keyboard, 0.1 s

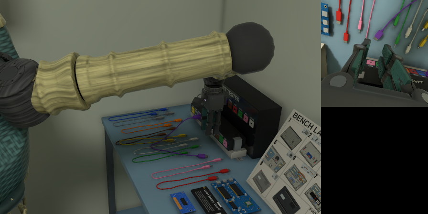R 194 727 1280, 0 100 0, -30 0 95, 28. Base. Camera 862, 1 45 89, 100 -2 0

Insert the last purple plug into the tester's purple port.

> a10 f12 w1 e6
